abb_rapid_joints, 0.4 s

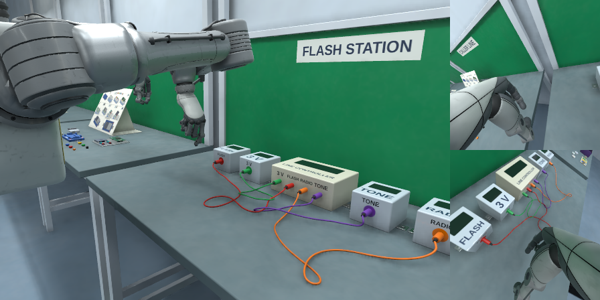R joints 99 17 -84 68 -83 91 -17, 581 140 157, 5 47 -88, -2 -88 -47, 44, tips 12 10 132, 16 92 133, 6 47 80, -11 43 71. L joints 97 92 -84 122 -107 84 -87, 526 361 254, 3 -4 -100, -76 -64 1, 9, tips 17 -33 122, 18 -69 124, 7 -47 80, -11 -43 71. Torso joints 669. Base. Camera -13 -731 376, 63 73 -25, 76 -65 0
T_ROB_R: MoveAbsJ [98.7,16.9,-83.5,68.3,-83.3,90.6,-17.4], vmax, fine, tool0;
T_ROB_R: g_MoveTo 43.6;
T_ROB_R: Set_thumb [12.1,9.8,131.5];
T_ROB_R: Set_index [16.1,92.2,133.4];
T_ROB_R: Set_middle [6.5,47.0,80.1];
T_ROB_R: Set_ring [-10.7,43.3,70.9];
T_ROB_L: MoveAbsJ [96.8,91.8,-83.8,121.8,-107.1,84.4,-87.4], vmax, fine, tool0;
T_ROB_L: g_MoveTo 8.8;
T_ROB_L: Set_thumb [16.8,-33.0,121.9];
T_ROB_L: Set_index [18.3,-69.1,123.6];
T_ROB_L: Set_middle [7.1,-47.0,79.6];
T_ROB_L: Set_ring [-10.7,-43.3,71.3];
Set_torso [669.2];
Set_base [0.0,0.0,0.0];

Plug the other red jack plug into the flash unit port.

T_ROB_R: MoveAbsJ [98.9,17.0,-83.3,68.6,-83.0,90.8,-17.2], vmax, fine, tool0;
T_ROB_R: g_MoveTo 45.7;
T_ROB_R: Set_thumb [12.0,8.4,132.3];
T_ROB_R: Set_index [16.2,94.0,134.6];
T_ROB_R: Set_middle [6.4,47.1,79.6];
T_ROB_R: Set_ring [-10.8,43.3,71.0];
T_ROB_L: g_MoveTo 8.9;
T_ROB_L: Set_thumb [17.5,-33.4,122.0];
T_ROB_L: Set_index [18.3,-68.7,123.6];
T_ROB_L: Set_middle [7.1,-46.9,79.6];
T_ROB_L: Set_ring [-10.8,-43.3,71.4];
Set_base [0.1,0.0,0.0];
